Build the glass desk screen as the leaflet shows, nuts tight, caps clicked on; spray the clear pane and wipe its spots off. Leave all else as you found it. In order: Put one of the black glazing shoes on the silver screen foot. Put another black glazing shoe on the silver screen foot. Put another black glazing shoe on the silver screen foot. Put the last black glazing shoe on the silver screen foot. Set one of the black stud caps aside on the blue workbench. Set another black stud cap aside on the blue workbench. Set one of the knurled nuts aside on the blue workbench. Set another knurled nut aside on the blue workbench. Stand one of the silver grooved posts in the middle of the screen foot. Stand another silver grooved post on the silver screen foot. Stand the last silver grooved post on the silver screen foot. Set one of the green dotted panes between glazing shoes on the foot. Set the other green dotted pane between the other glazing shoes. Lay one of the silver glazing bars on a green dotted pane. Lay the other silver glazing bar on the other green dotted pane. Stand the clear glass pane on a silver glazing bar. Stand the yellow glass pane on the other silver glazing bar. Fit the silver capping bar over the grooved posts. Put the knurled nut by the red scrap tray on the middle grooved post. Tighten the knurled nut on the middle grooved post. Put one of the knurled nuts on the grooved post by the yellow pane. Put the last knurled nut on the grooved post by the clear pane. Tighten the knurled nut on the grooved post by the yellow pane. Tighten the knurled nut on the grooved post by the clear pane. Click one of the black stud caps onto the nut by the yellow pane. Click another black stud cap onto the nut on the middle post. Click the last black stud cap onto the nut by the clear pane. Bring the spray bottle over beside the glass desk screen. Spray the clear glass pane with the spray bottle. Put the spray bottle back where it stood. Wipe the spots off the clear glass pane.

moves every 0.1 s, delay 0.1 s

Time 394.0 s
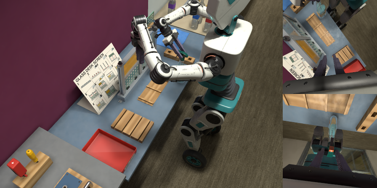C551 R568785573559574467549500587046e588737642 L496751522500600500551500414026e521707455

R500496500
R500491500
R500481500
R500468500e501474500
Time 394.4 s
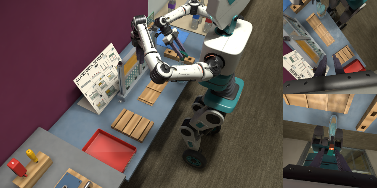C551 R568781573559574467549500587046e587735642 L496751522500600500551500414026e521707455

R500464500500505500500e504470504
R500471500500512500500e513478512
R501482500499516500500
R500490500499518499500
